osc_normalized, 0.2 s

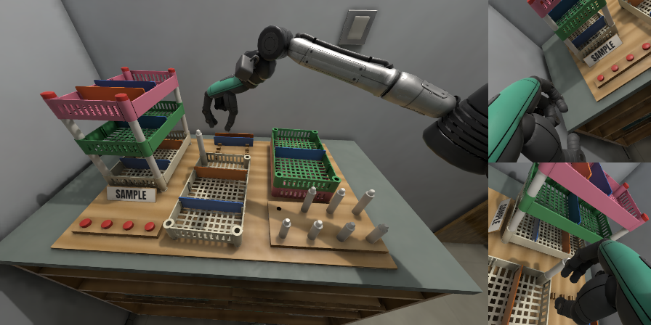R 559 11 1089, 7 10 -99, 47 87 12, 28, tips 15 25 125, 24 68 125, 6 68 125, -10 40 65, -21 39 59. L 227 445 1112, 0 0 -100, -99 15 0, 19, tips 17 -23 107, 17 -71 107, 7 -44 74, -10 -40 66, -21 -39 60. Base. Camera 148 -9 1295, 76 -9 -64, -10 -99 1

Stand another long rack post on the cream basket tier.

[-0.169, -0.220, -0.016, 0.000, 0.000, 0.000, 0.43, 0.000, 0.000, 0.000, 0.000, 0.000, 0.000, 0.000, 0.000, 0.000, 0.000, 0.000, 0.000, 0.000, 0.000, 0.000, 0.000, 0.000, 0.000, 0.000, 0.000, 0.000, 0.61, 0.000, 0.000, 0.000, 0.000, 0.000, 0.000, 0.000, 0.000, 0.000, 0.000, 0.000, 0.000, 0.000, 0.000, 0.000, 0.000, 0.000, 0.000]
